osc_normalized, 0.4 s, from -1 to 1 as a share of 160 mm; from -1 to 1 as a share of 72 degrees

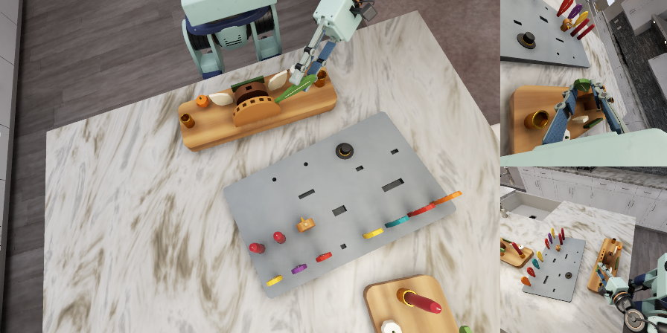R 417 168 130, 62 -67 -40, 3 -49 87, 32. Camera 811 76 700, -33 -11 -94, 16 97 -17

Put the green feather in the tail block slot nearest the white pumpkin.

[-0.001, -0.051, -0.028, 0.000, 0.000, 0.000, 0.59]
